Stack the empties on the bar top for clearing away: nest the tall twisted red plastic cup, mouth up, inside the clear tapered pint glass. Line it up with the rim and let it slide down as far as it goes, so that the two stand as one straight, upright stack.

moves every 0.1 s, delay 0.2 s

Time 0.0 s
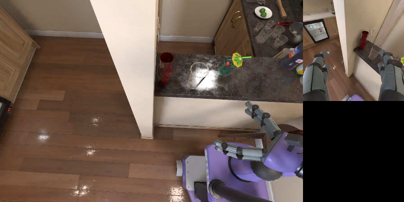C568 R560607271441550564570492571126t518426647i518574647m482574647r482426647e671600260

hold
R499500504500499500500t500506500i500494500m500494500r500506500
R497501510499498499500t500512500i500489500m500489500r500511500
R495503521499496499500t500511500i500489500m500489500r500511500
R492505533498493499500t500509499i500490499m500490499r500511499
R491507542497491498500t500506500i500489500m500489500r500511500e505511525
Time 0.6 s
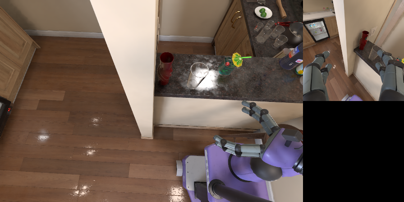C568 R559607275440551562568492573114t518435647i518565647m482565647r482435647e671600261

R490509548498490498500t500505500i500489500m500489500r500511500e504513530
R490510551498489498500t500506500i500495500m500495500r500505500e503514532
R491510551497489498500t500507500i500496500m500496500r500504500e500515534
R490511551498489499500t500500501i500494500m500494500r500506500e497517536
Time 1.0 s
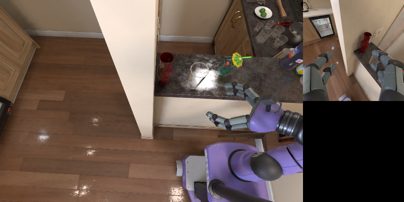C568 R554611294434555551557492582093t518443647i518553647m482553647r482448647e673604271

R490511551498489499500t500511501i500475498m500475498r500525498e494519538
R490511551498489499500t500501500i500499500m500499500r500500499e491521540
R490513551498489499500t500508499i500495500m500495500r500504500e488523541
R489514550498490499500t500497499i500513500m500513500r500487500e485525540
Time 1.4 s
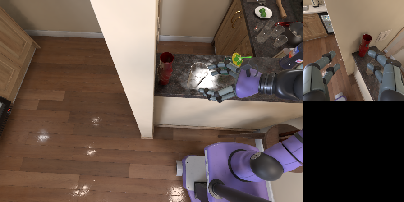C568 R550616317428558537542495591071t518451648i518539646m482539646r482462646e672612287

R487515549498490499500
R485516545498490500500r500493500
R484517541499490500500t500499500i500503500m500503500
R484516533499492500500
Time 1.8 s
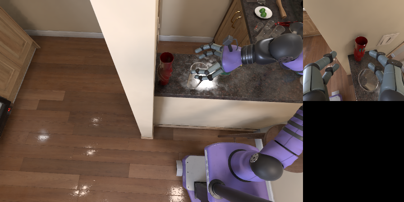C568 R545622336424561523528497596080t518451647i518547647m482547647r482453646e664623306

R484515523499494500500
R487512514500495500500
R491508507500497500500
R494504502
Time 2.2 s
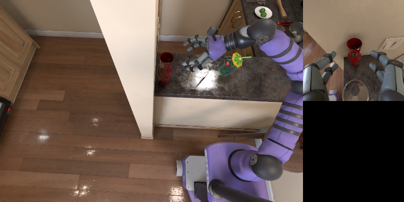C568 R537630352422561511513500599084t518450647i518550647m482550647r482450647e654633318

hold
hold
hold
hold
hold
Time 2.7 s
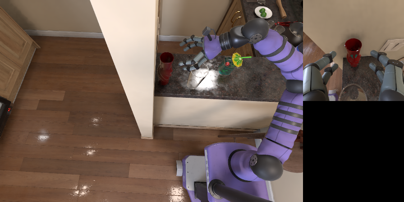C568 R535632353422561509512500599084t518450647i518550647m482550647r482450647e651635320

R501499499
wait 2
R499500500
R496503500
R491507501
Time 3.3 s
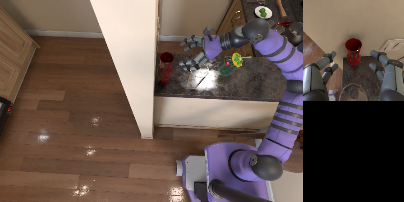C568 R536632353421561509512500599084t518450647i518550647m482550647r482450647e652634320

R484513502
R478517502t500504500i500497500m500497500r500503500
R477518502t500507500i500495500m500495500r500505500
R479517501t500506500i500495500m500495500r500505500
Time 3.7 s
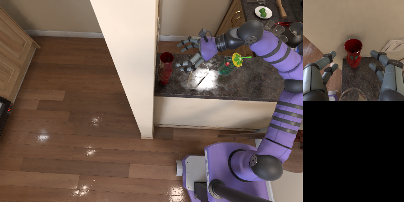C568 R531635353422561509512500599084t518450647i518550647m482550647r482450647e649635322

R482514501t500502500i500495500m500495500r500505500
R486510501i500496500m500496500r500504500e492496500
R491507501t500501500e497491496
R495504500t500500499i500497500m500497500r500503500e499492496
